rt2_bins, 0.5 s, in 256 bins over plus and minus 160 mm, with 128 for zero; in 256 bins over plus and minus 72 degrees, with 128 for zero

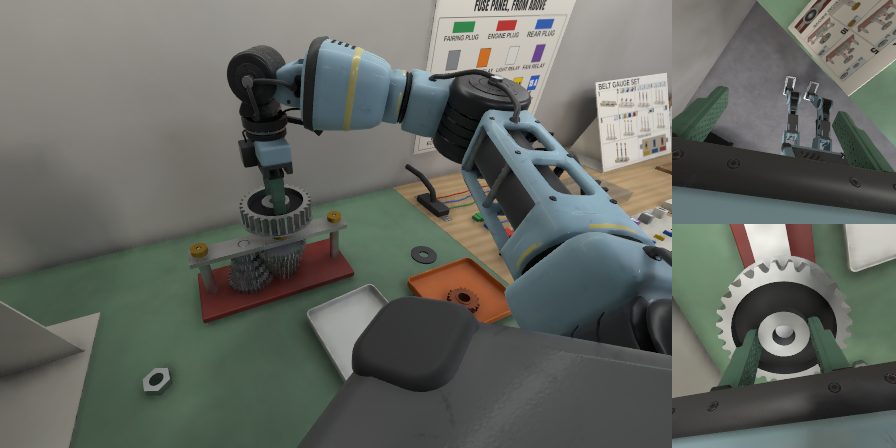R 535 -400 195, 1 -1 -100, -86 50 -1, 50. L 426 260 398, 0 0 -100, 0 -100 0, 110. Base. Head -54 36. Camera 156 -71 492, 48 -65 -58, -81 -59 0

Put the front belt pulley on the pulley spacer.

0 128 127 118 128 128 128 163 128 128 128 128 128 128 0 128 128 128 128 128
